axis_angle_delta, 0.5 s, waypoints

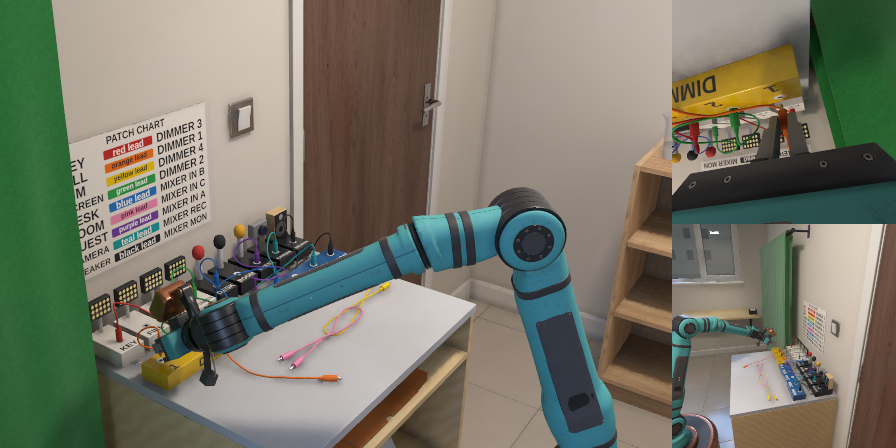R 589 682 75, 80 26 -54, -31 95 0, 12. Camera -710 1126 949, 76 -50 -41, -54 -84 2

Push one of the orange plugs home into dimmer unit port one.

position: 0.0 0.0 -0.9; rotation: -0.78 0.56 0.28 0.1; gripper: 0.0
